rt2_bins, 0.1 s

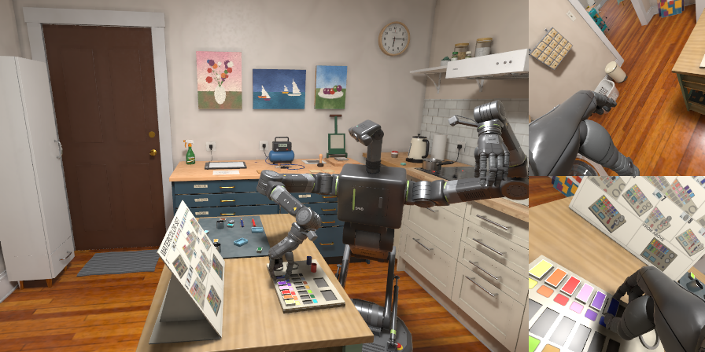R 618 -241 33, 9 5 -99, 53 -85 0, 14, tips 16 27 124, 16 67 125, 6 45 62, -10 42 56, -22 42 51. L 413 342 398, 0 0 -100, -100 0 0, 96, tips 15 12 123, 21 -106 124, 4 -106 125, -13 -107 122, -28 -104 102. Base. Camera 1556 89 632, -90 -38 -23, -39 92 0

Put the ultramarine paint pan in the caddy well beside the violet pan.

0 128 128 128 128 130 128 255 128 128 128 128 128 128 128 128 128 128 128 128 128 128 128 128 129 128 128 128 128 0 128 128 128 128 128 128 128 128 128 128 128 128 128 128 128 128 128 128
